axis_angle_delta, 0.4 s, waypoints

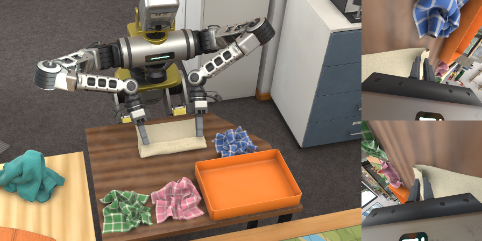R 407 -130 837, 66 14 -74, -75 5 -66, 10. L 418 73 836, 69 -14 -71, 72 -5 70, 10. Base. Camera 1727 -407 2164, -71 22 -67, 28 96 2

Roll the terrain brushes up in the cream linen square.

right position: 0.0 -0.3 0.0; rotation: -0.24 -0.94 -0.25 0.1; gripper: 2.6
left position: 0.0 0.2 0.0; rotation: 0.20 -0.97 0.11 0.2; gripper: 2.6
base: 0.0 0.0 0.0
